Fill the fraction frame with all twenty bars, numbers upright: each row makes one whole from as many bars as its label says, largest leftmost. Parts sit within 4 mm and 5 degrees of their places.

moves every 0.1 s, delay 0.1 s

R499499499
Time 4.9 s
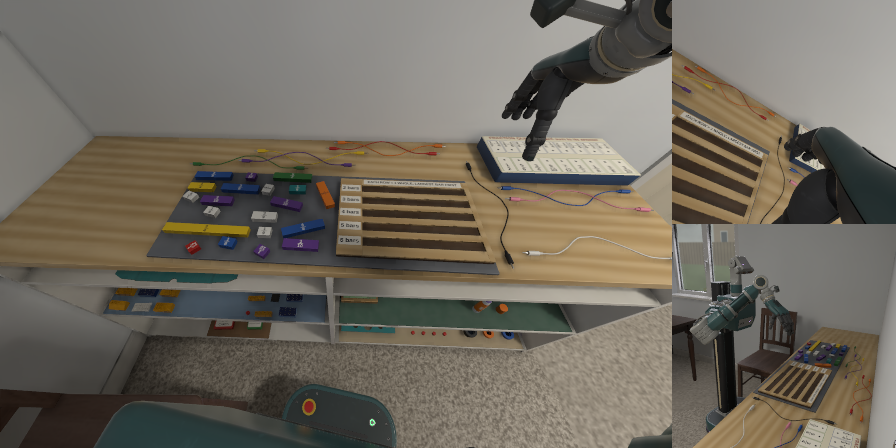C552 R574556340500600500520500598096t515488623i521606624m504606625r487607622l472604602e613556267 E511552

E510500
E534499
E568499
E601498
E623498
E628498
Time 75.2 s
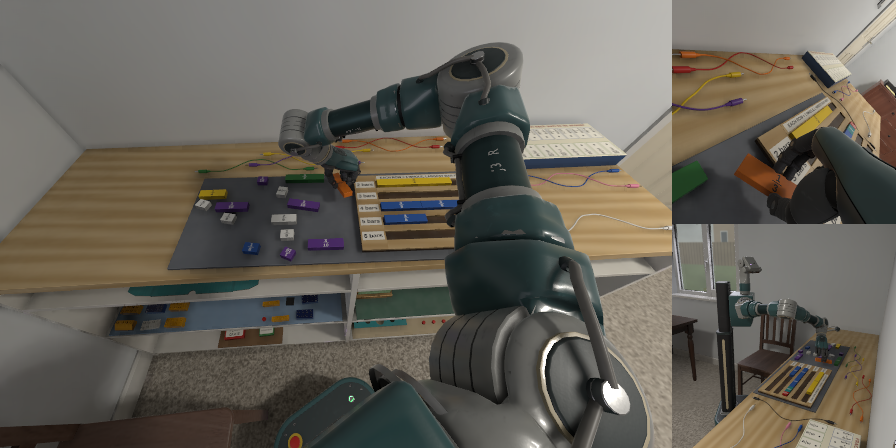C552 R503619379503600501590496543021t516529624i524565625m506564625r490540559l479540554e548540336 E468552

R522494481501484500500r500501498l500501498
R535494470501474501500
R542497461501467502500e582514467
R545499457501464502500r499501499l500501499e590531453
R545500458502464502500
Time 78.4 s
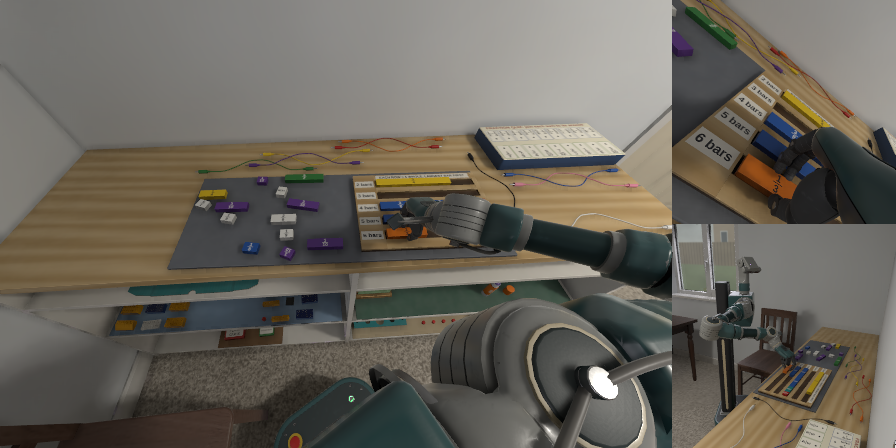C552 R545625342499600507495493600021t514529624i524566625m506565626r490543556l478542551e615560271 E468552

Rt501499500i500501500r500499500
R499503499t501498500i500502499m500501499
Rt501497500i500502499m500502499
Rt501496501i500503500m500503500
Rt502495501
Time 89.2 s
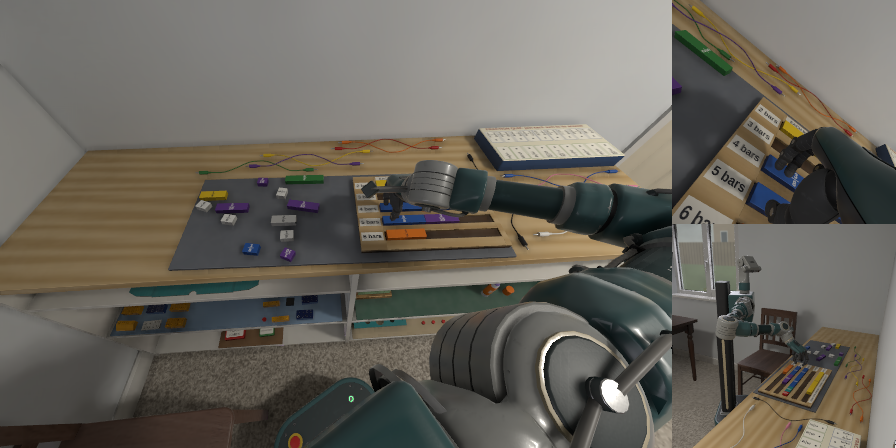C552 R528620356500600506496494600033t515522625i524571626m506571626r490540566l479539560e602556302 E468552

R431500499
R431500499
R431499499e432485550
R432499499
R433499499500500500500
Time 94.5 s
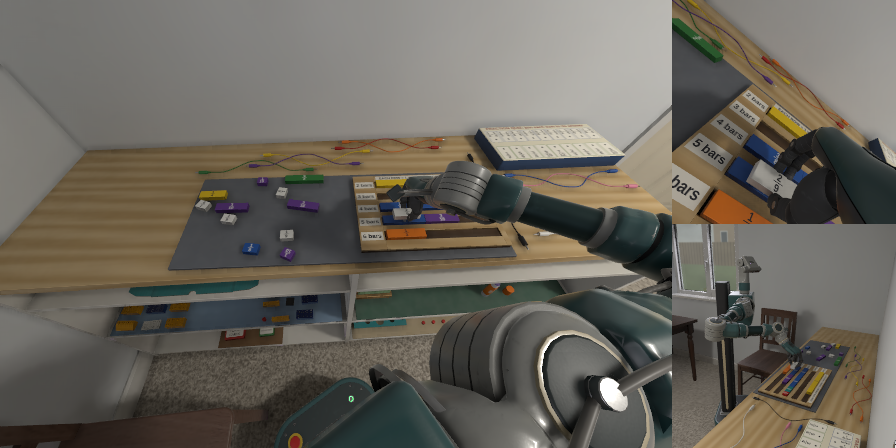C552 R551619350500600506494494600020t515529624i524565625m507565625r490542556l478542551e615563268 E468552

R545506479e504502441
R534508484
R522509490
R510506495t501520493r500501500
R503503498
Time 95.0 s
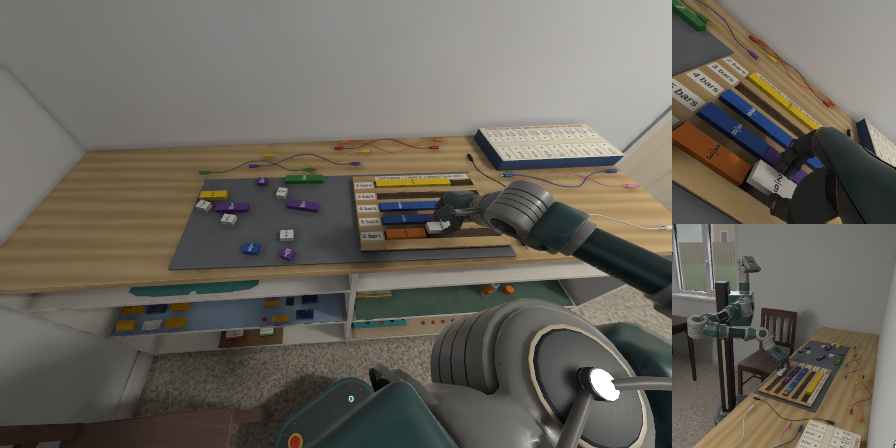C552 R567622343500600506494494600020t515529624i524565625m507565625r490543556l478542551e616563249 E468552

R499500500500499500500
hold
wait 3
R498500500
hold
hold
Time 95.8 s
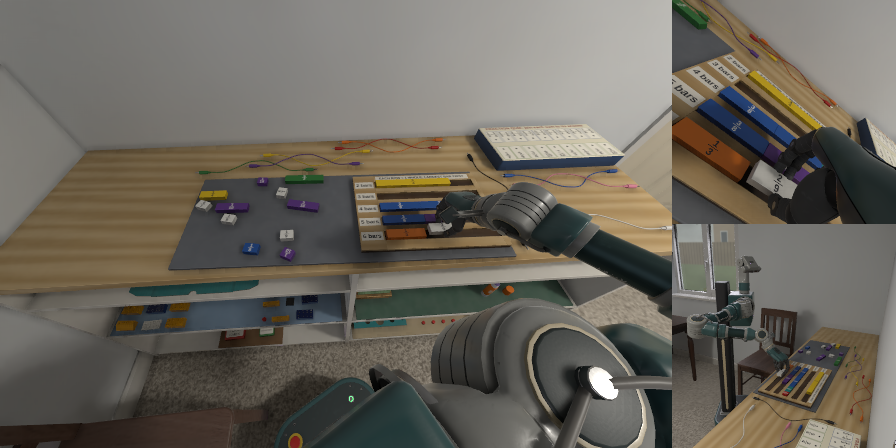C552 R567622343500600506493494600020t515529624i524565625m507565625r490543556l478542551e616563249 E468552

hold
R498504500500502500500
R498508500
R498510499500502500500
R498509499
R498506500
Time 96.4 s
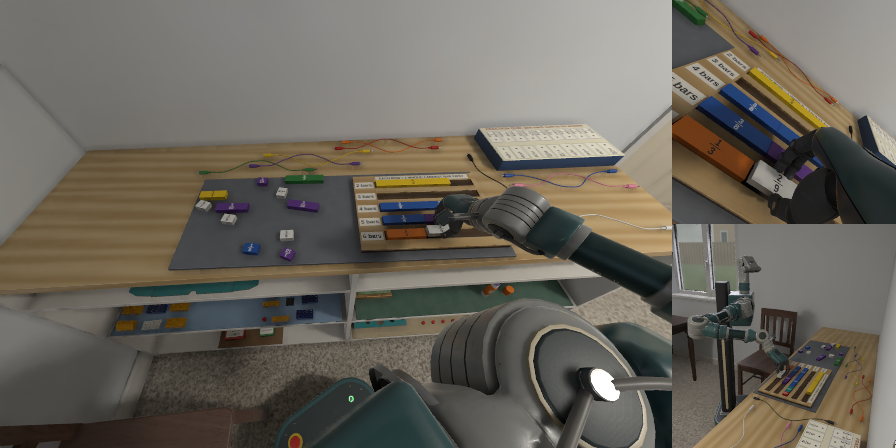C552 R567625343500600506496494600020t515529624i524565625m507565625r490543556l478542551e616564250 E468552

R498504500t501515496i499493498m499492497
R496502500t500505499i500498499m500497499
R494502499t500499500i500501500m500501500e499505503
Rt501499500i500501500
Rt502498500i500502500m500501500
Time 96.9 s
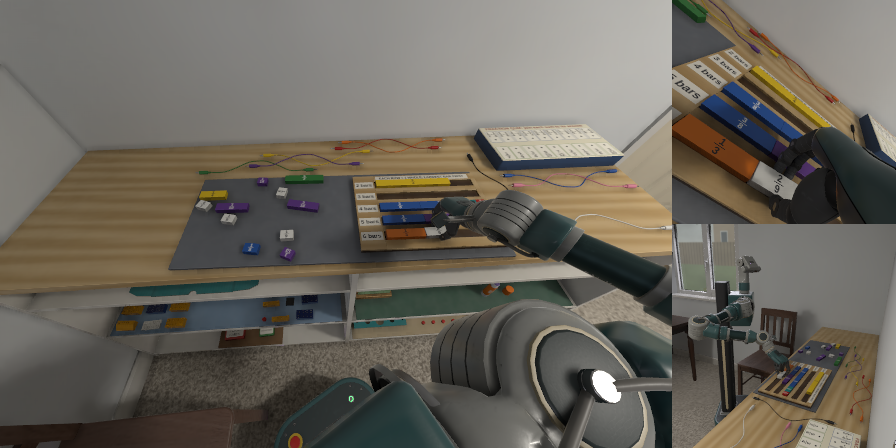C552 R565626343500600506496494600023t513528624i524566625m506567625r490543556l478542551e616565251 E468552

R498501501t502497500i500502500m500502500
R498498502t502496500i500503500
R499491501t503496501i500501500m500502500
R499485500
R499487499r500498502l500499502
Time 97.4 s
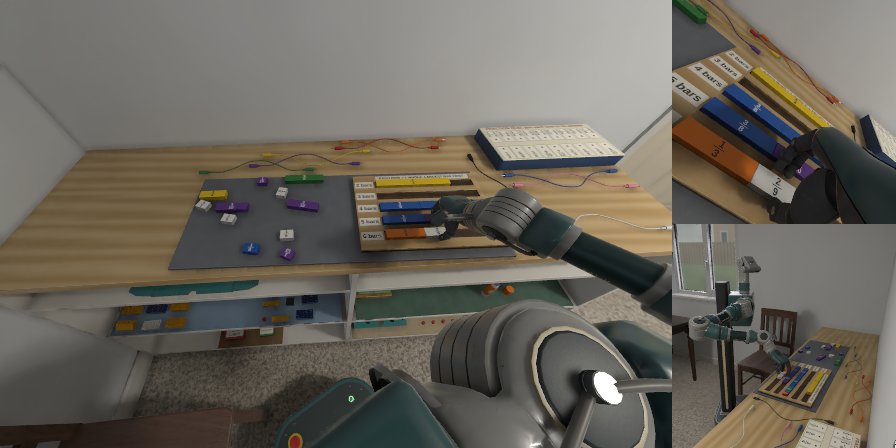C552 R565624343500600506496494600030t515524624i524569625m506569625r490543556l478542551e616564251 E468552

R499494500i500501500r500497504l500499503
Rr500498507l501498506
Rl500499504
R497499501t500499500i500501500m500501500r500499503l500500502
R485496505r500500502l500500502e500504514
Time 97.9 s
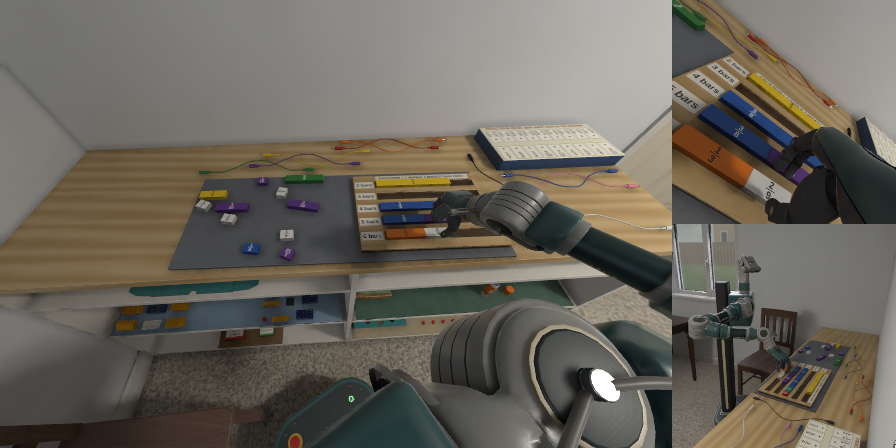C552 R565622343500600506496494600031t515523624i524570625m506570625r490541563l478540556e616563251 E468552

R470493510m500501500r500500502e499504532
R453494515r500500502e497501553
R442497517r500500502l501500501e492496569
R437498516e484491577
R436499512e476483579
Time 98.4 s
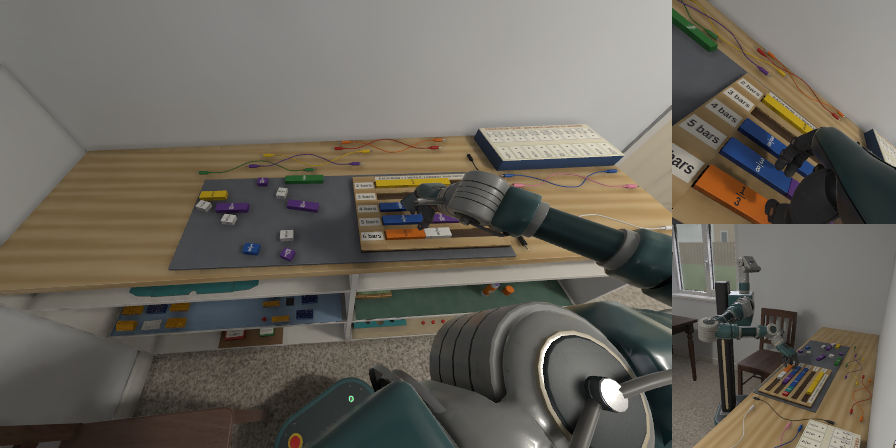C552 R545620350499600506496494600033t515523624i524571625m506571625r490540566l479540558e613563279 E468552

R437499508500499499500l500499501
R437500505
R437499502
R437500498e444478562
R437499494e439478555
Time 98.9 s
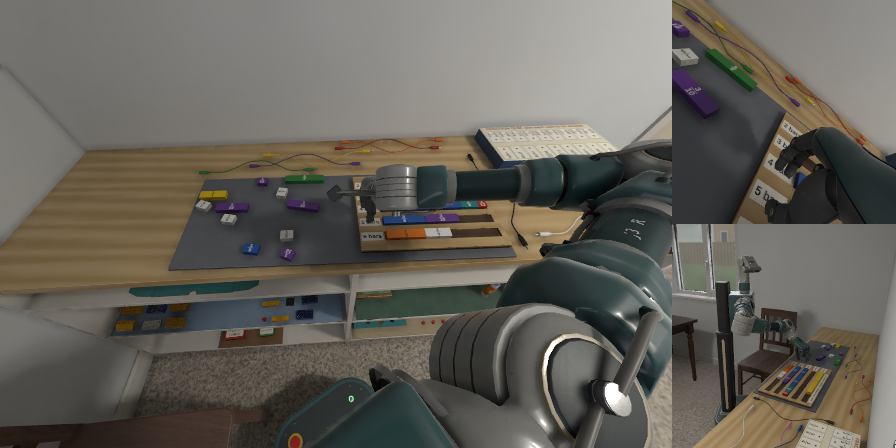C552 R513620353500600506495494600033t515523624i524571625m506571625r490540566l479539559e591551316 E468552

R437499491
R437499487
R439500484499499500500
R444501483
R452503483
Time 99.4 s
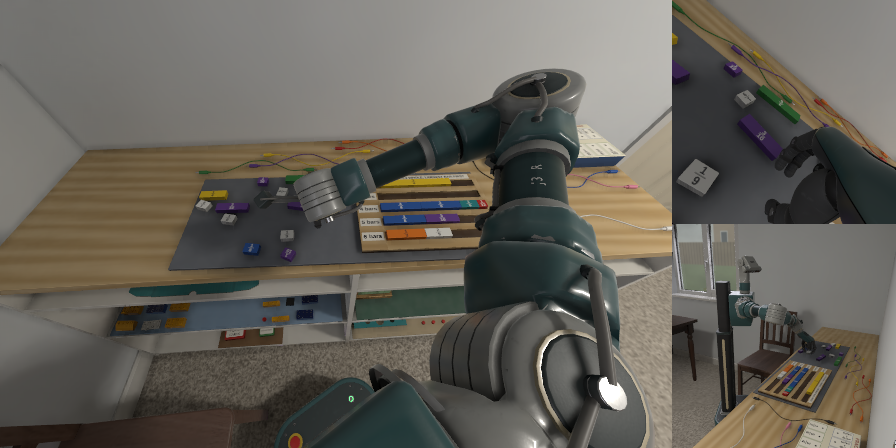C552 R482620348500600505494495600033t515523624i524571625m506571625r490540566l478539559e557545335 E468552

R465505486
R477506490
R489504494e485501502
R496501497e496497501
hold
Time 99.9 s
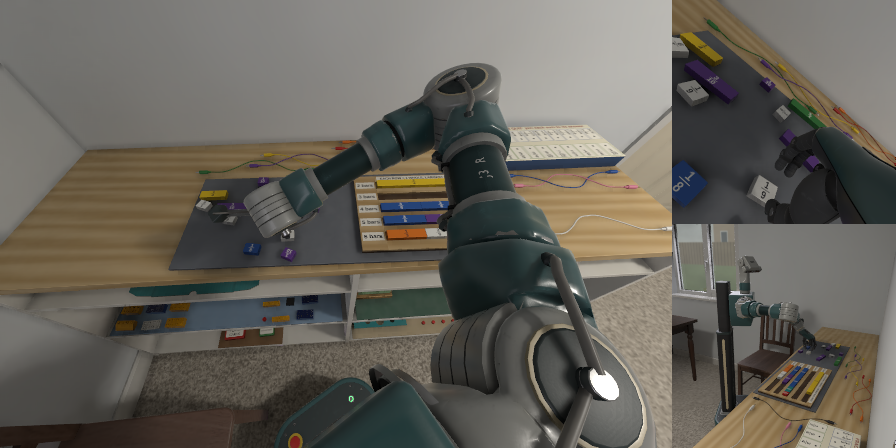C552 R468622343500600505494495600033t515523624i524571625m506571625r490540566l478539559e544546338 E468552

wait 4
R500499498
hold
hold
hold
R500509498
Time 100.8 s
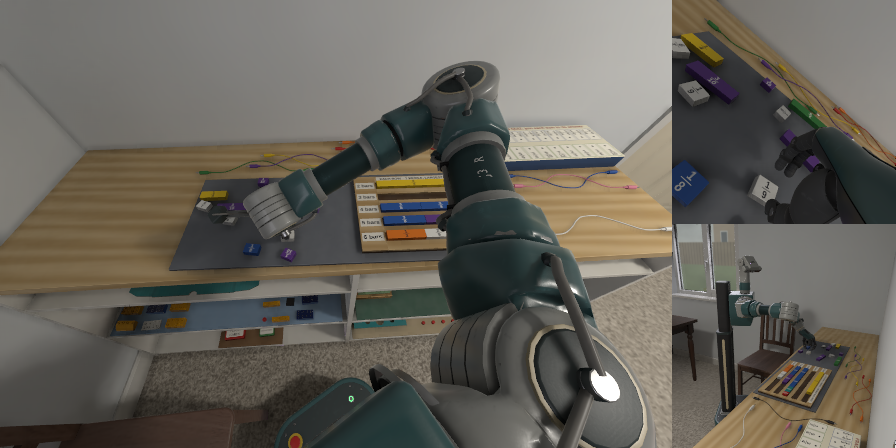C552 R468623343500600505494495600033t515523624i524571625m506571625r490540566l478539559e544546338 E468552

R500517498500499500500
R500518498
R500512499t500503500i500498500m500497500
Rt500505500i500496500m500495500
Rm500495500
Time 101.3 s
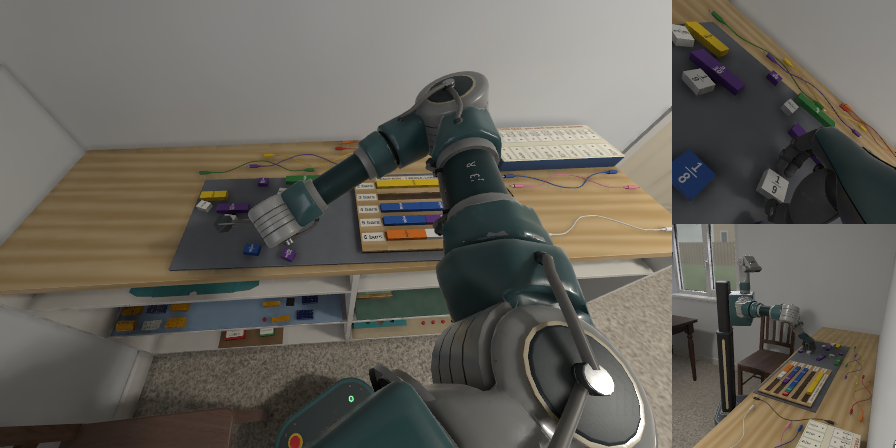C552 R469629343500600505493495600028t515525624i524569625m506568625r490540566l478539559e543549338 E468552

Rt500504500i500496500m500495500
Rt500504500i500496500
R500494499t499500500i500498501m500499500
R500487499t500508498i499498499m500496498r500500499l500500499
R500480499t501517495i499494498m499492497r500500497l501500497
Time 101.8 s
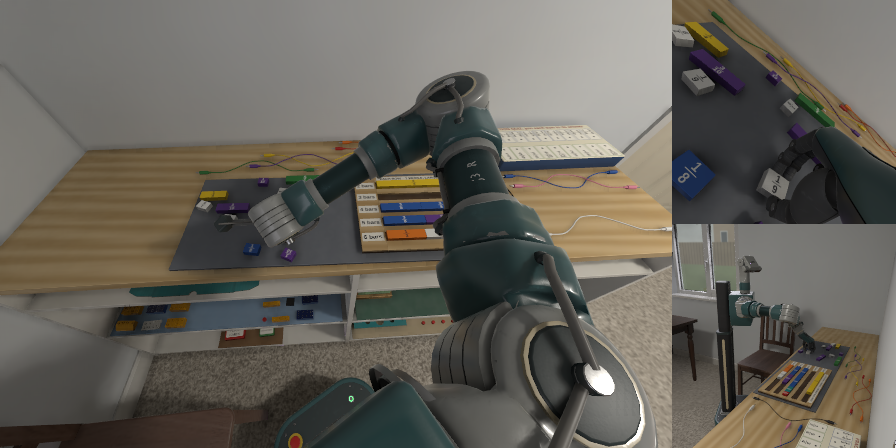C552 R469627343500600504493496600023t515527625i524565626m507565626r490540566l478539559e544548338 E468552

R499477499t502522493i499492497m499490496
R499484498i499491497r500500497l501501497
Rt502521493i499490497m500489495r500500497l501501498
R500499498r500500497l500500498
Rm500489496r500500497l500500498
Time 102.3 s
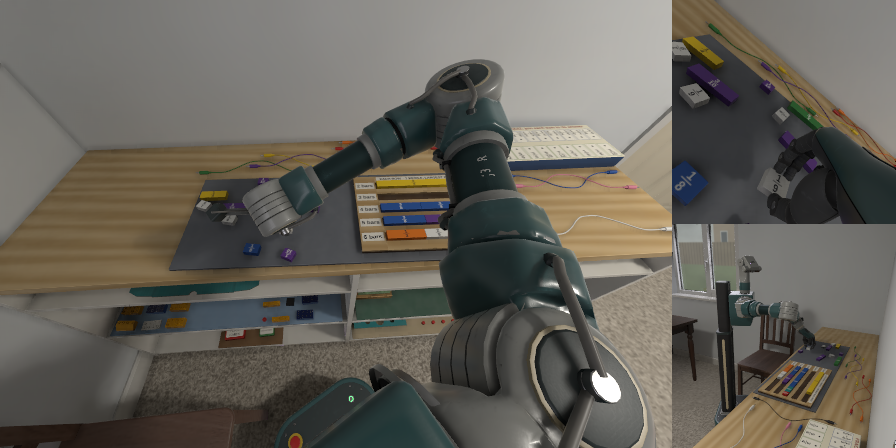C552 R469621343500600505493495600020t515529624i524565625m507564625r490540561l479540555e545545338 E468552

R502499500
R513496504m499489496r500501497l500501498
R528494508
R546495513
R557497515r499501498l500501499
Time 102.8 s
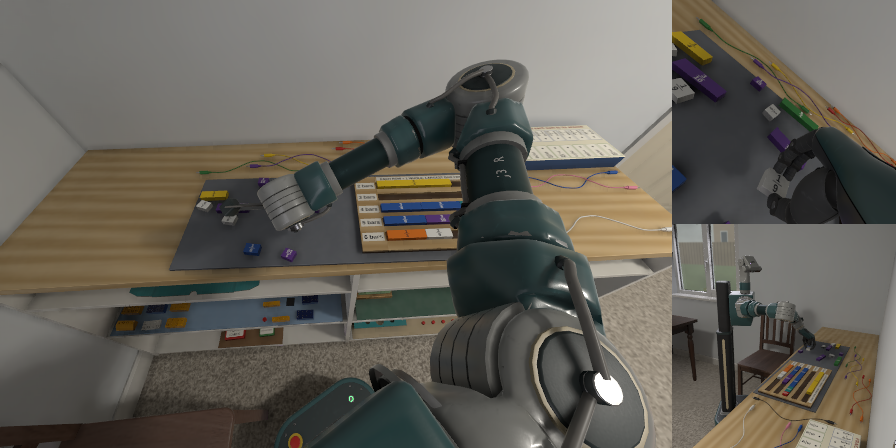C552 R479619346500600505493495600020t515529624i524565625m506564625r490541558l479541552e558545335 E468552

R562499514
R562499512501501500500
R562499509r500502499l500500499
R562499506
R562500503500500501500
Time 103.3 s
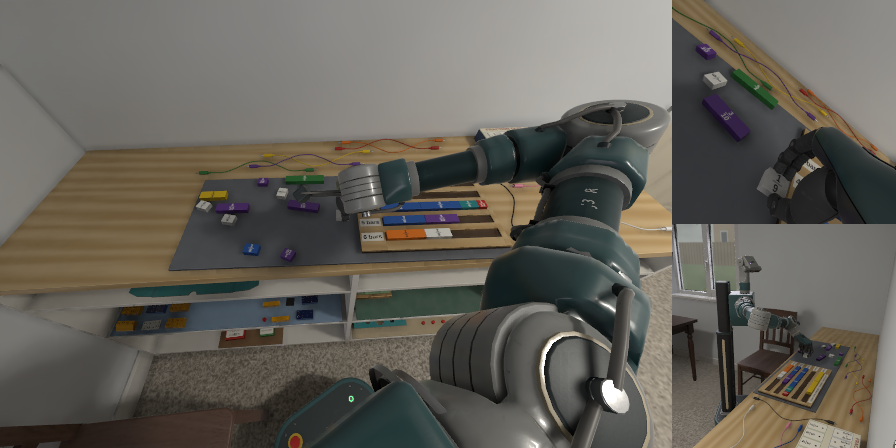C552 R511619352500600505494495600020t515529624i524565625m506564625r490543556l478541551e592551314 E468552

R562500501
R562499499
R562499496
R563500494501501500500e527517425
R563500491e519514426
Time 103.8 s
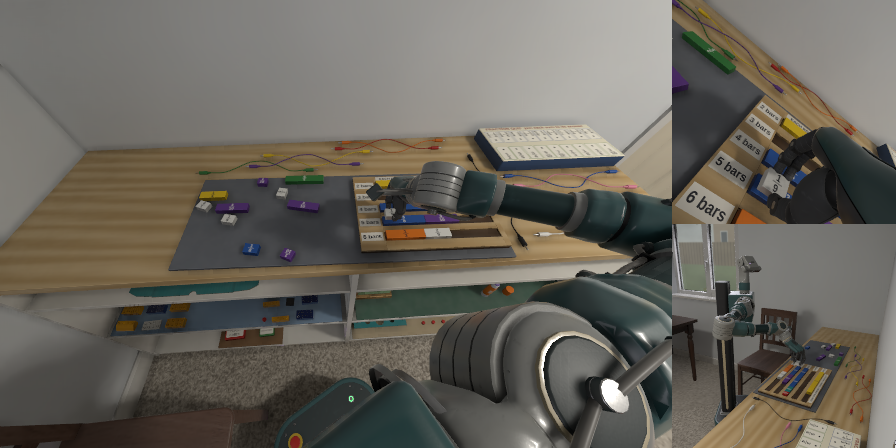C552 R543619352499600505494495600020t515529624i524565625m506564625r490543556l478541551e613561278 E468552

R563500488e512510428
R563500486e506502433
R557502486500501500500e502498443
R549505486
R536509489
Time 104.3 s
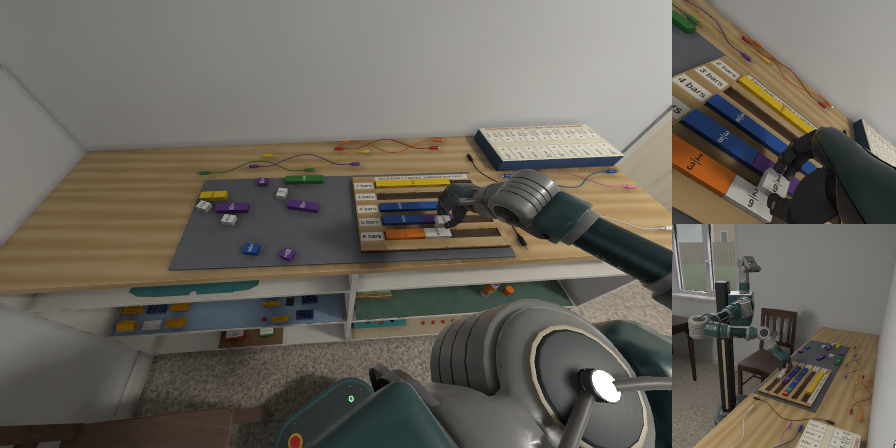C552 R573620346499600506496494600020t515529624i524565625m506564625r490543556l478541551e616562247 E468552

R524509492
R511507496
hold
R499500500
hold
R499500500
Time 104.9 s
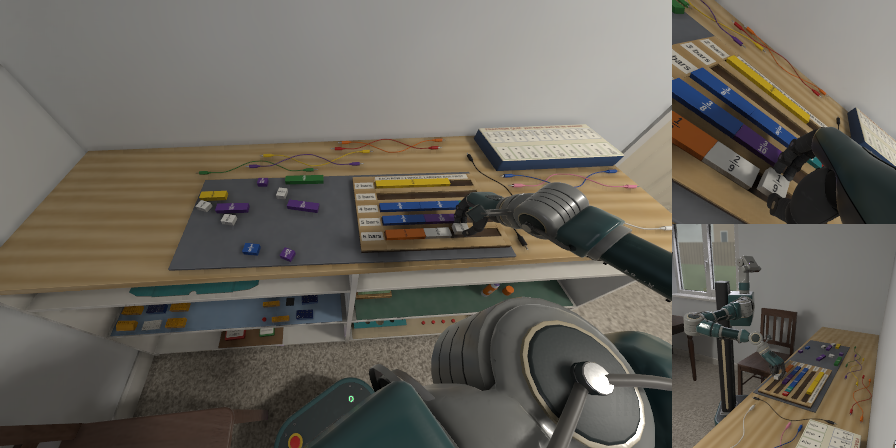C552 R580622343499600506496494600020t515529624i524565625m506564625r490543556l478541551e616561242 E468552

R498504500
R498508500500499499500
R498509500
R498508500e500506501
R497506500
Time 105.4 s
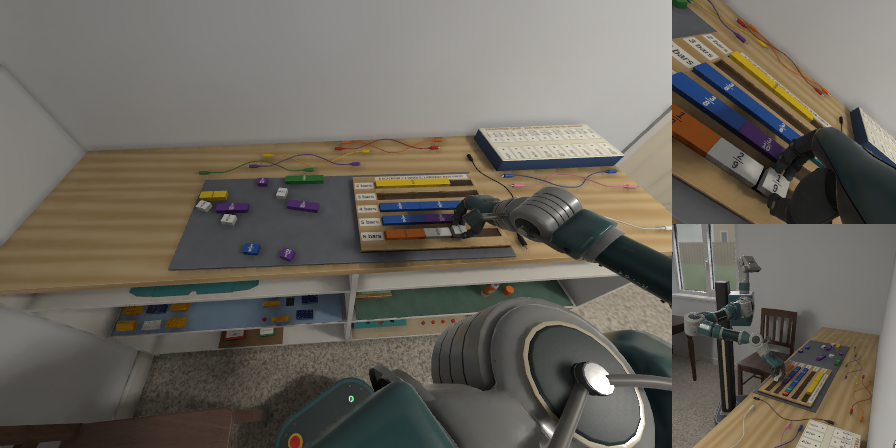C552 R579626343500600506495494600020t515529624i524565625m506564625r490543556l478541551e616562243 E468552

R497505500t501515496i499493498m500492497
R496502500t500505499i500497499m500497499
R495502500t500499500i500501500m500501500
Rt501499500i500501500
Rt502498500i500502500m500501500
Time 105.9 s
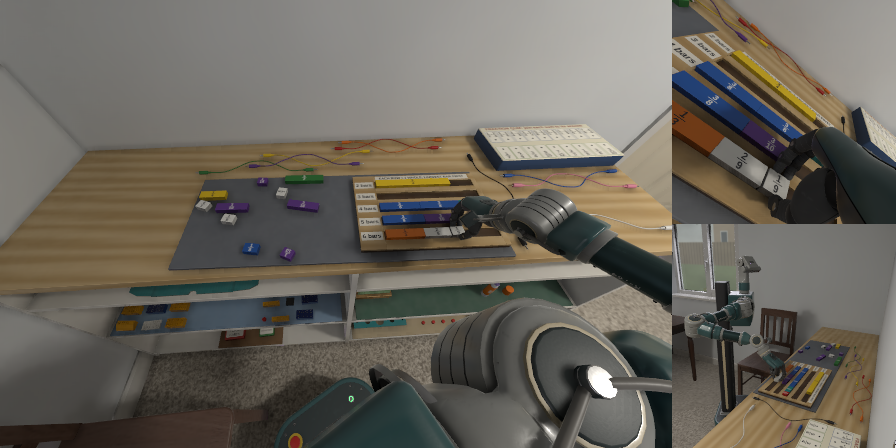C552 R578626344500600506495494600023t513528624i524567625m507566626r490543556l478541551e615563244 E468552

R498500500t502497500i500502500m500502500
R498498501t502496500i500503500m500503499
R499491501t502496500i500502500
R499484500t501498500i499500500m500502500
R499487499t500500501i500499500r500499502l500499501
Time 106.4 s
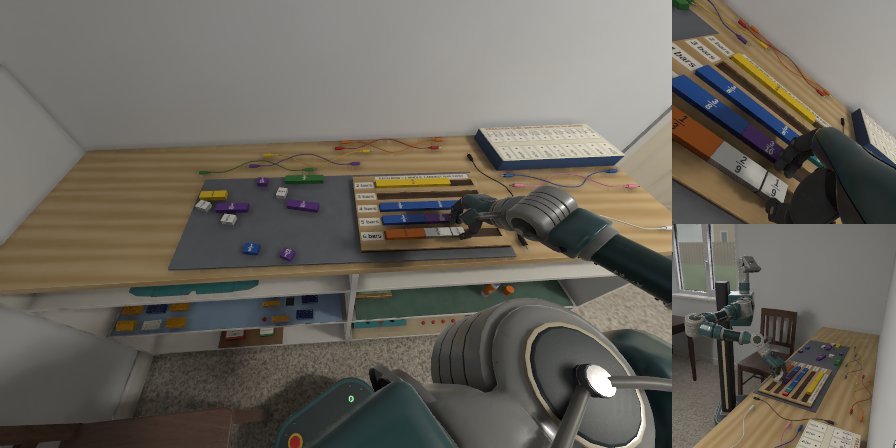C552 R578623344500600506495494600031t516523624i524569625m507569625r490543556l478541551e616561244 E468552

Ri500500501r500498506l501498505
Rt499500500i500501500r500498504l501499504
Rr500499506l501499506
Rr500499505
Rr500499505l500499504
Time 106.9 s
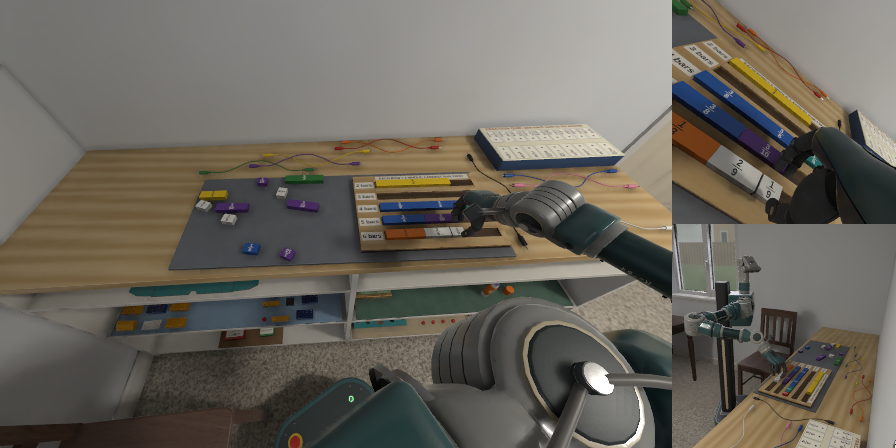C552 R578622344500600506495494600031t515524624i523570625m507570625r490541564l479539558e616561244 E468552

R498499501r500500502l500500502
Rr500500501
hold
hold
R486496506t500499500i500501500m500501500e501505512
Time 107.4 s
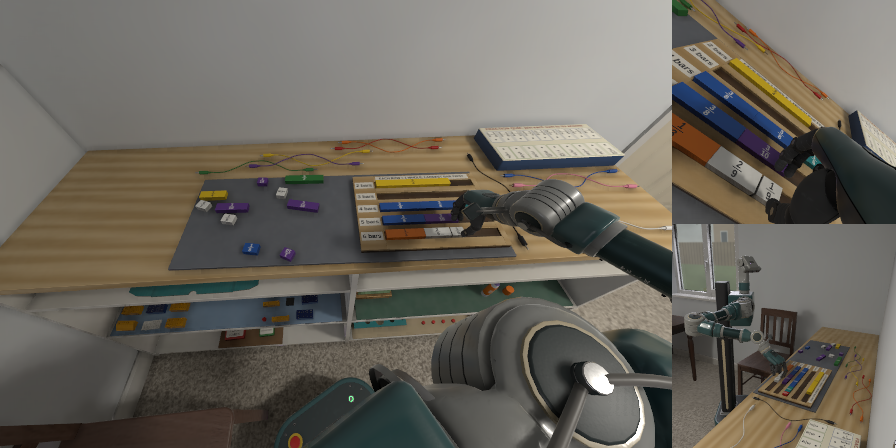C552 R578622344500600506495494600031t515523624i523570625m507570625r490540566l479539560e616561244 E468552

R470493513500501500500e502508527
R453494520500502500500e501508547
R443497523e498505561
R438499522500502499500e493501570
R438499518500503499500
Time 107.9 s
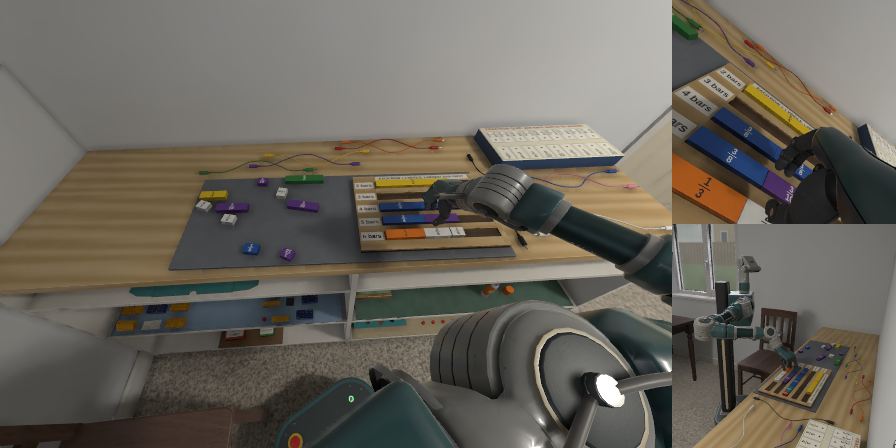C552 R555620353500600506497494600033t515523624i524571625m507571625r490540566l479539560e615564268 E468552

R438499514
R438500510500502500500
R438500507500502500500
R439500503500503500500
R439499499
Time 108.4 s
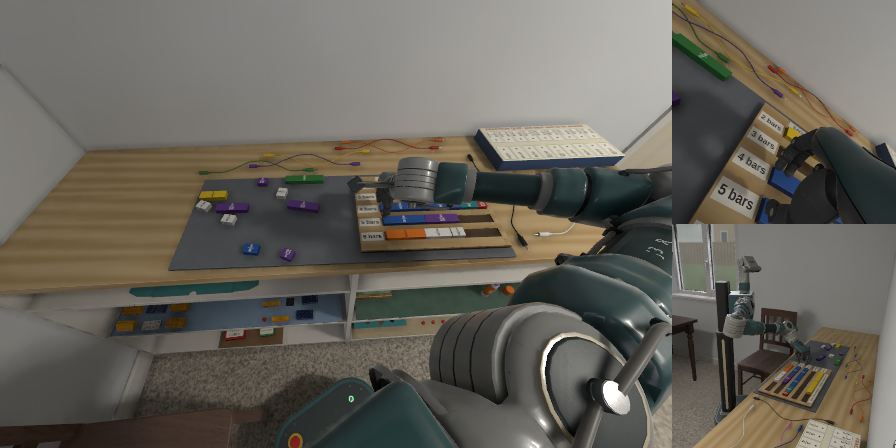C552 R524620359500600506502494600033t515523624i524571625m507571625r490540566l479539560e600555305 E468552

R439499496499502500500
R439499493500502500500e442482551
R439499489500503500500
R440499486
R440500482499502500500
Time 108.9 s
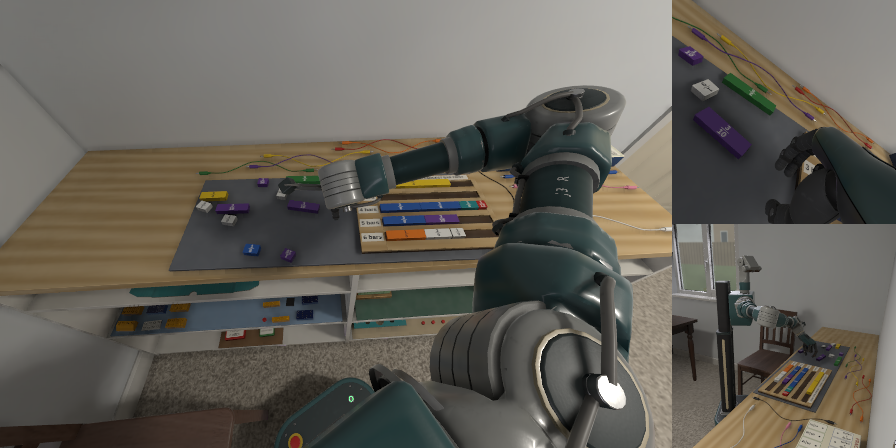C552 R493620355501600505506495600033t515523624i524571625m507571625r490540566l479539560e570548330 E468552

R441499479500502500500e433495525
R440499475500502500500e430496519
R440499471500502500500e430499513
R441500469500502500500
R446501469500502500500
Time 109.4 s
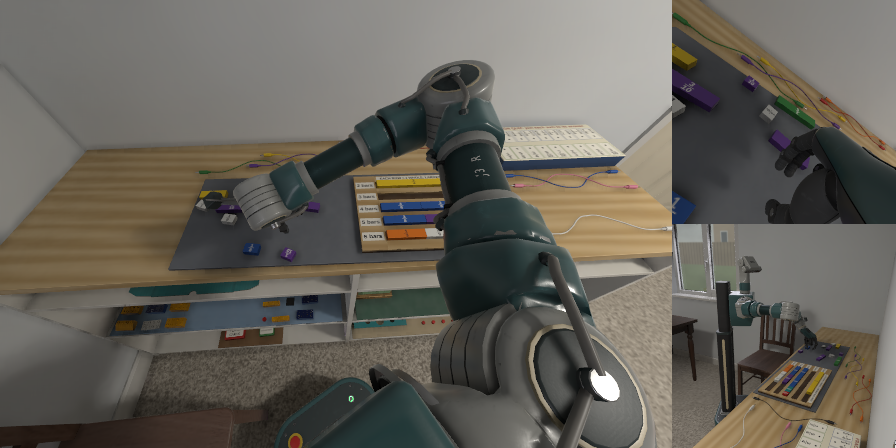C552 R463620343501600505510495599033t515523624i524571625m507571625r490540566l479539560e535546339 E468552

R454504471500502500500
R467506477
R478505484500501501500
R489503491
R496501496
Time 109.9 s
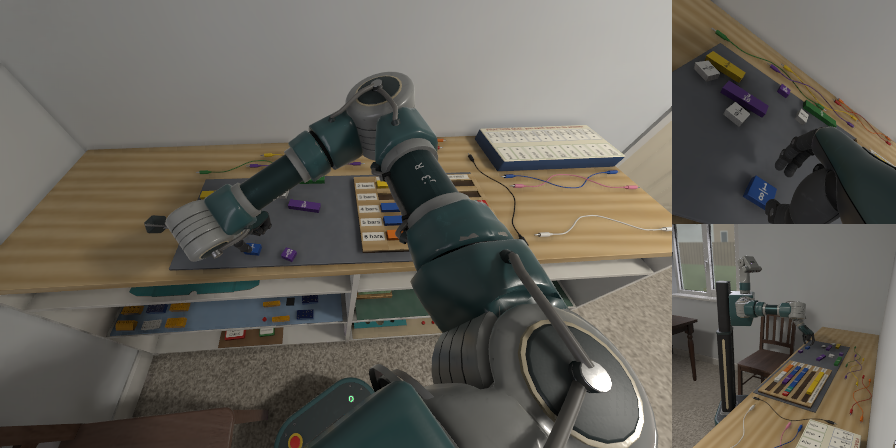C552 R448622333501600504512495599033t515523624i524571625m507571625r490540566l479539560e516549337 E468552

hold
hold
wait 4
R501499498
hold
hold
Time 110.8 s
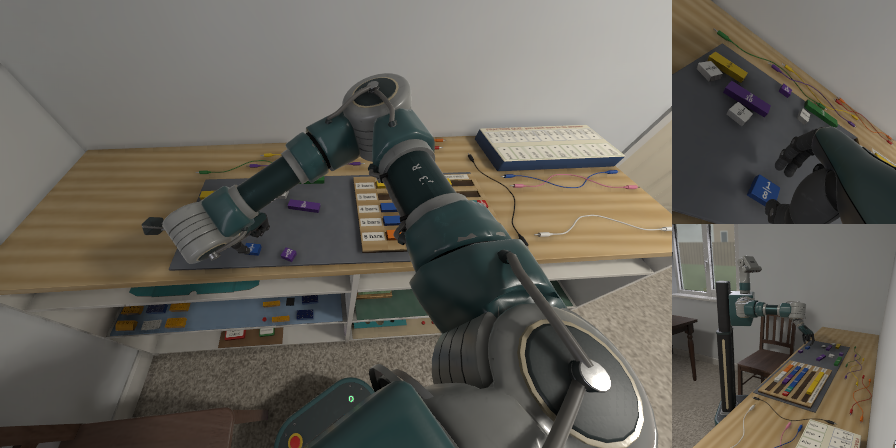C552 R448622332500600504512496599033t515523624i524571625m507571625r490540566l479539560e516549337 E468552

hold
R499509499
R499518499
R500519499
R500512499t500502500i500498500m500497500
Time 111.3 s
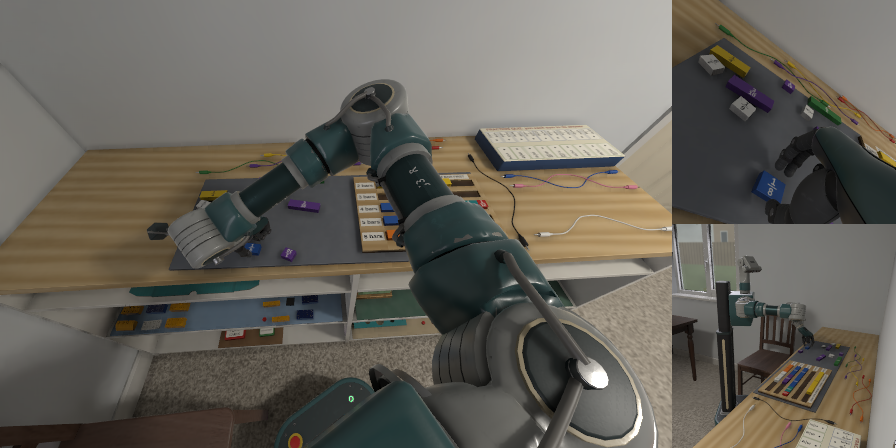C552 R448628333501600504512496599033t515523624i524571625m507571625r490540566l479539560e515552337 E468552

Rt500505500i500496500m500495500
Ri500496500m500495500
Rt500504500i500496500m500495500
R500498499t500504500i500496500m500496500
R500493499t500502500i500499500m500498499
